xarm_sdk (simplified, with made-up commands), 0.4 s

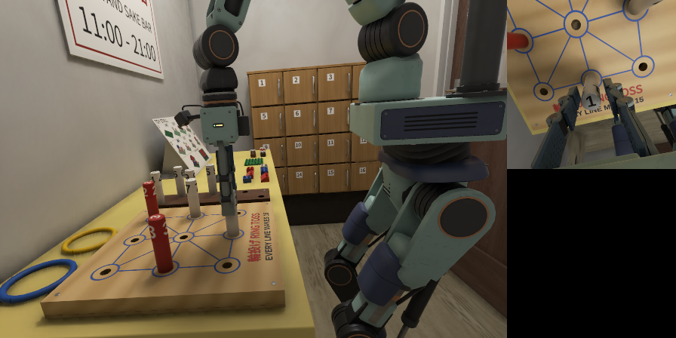R 383 228 76, 1 1 -100, 17 -99 -1, 41. Base. Camera 232 685 255, 20 -95 -24, -98 -19 -8
arm.set_servo_cartesian([383.2, 228.1, 75.9, -179.7, -0.6, 9.9])
arm.set_gripper_position(253)
base.move(0.0, 0.0, 0.0)

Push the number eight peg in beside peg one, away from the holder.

arm.set_servo_cartesian([383.3, 228.3, 85.1, -179.7, -0.7, 9.9])
arm.set_gripper_position(344)
base.move(-0.1, -0.2, 0.0)
